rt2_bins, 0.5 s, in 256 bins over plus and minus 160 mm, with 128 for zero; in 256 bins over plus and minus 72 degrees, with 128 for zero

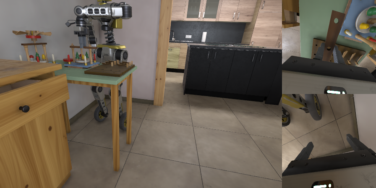R -143 -290 469, -7 5 -100, 6 -100 -5, 110. L 484 169 947, 1 1 -100, -96 -30 -1, 29. Base. Camera 1265 1021 1032, -83 -42 -36, -47 88 4

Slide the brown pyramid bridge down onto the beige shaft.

0 128 128 128 128 128 128 0 67 49 172 128 128 126 255 128 128 128
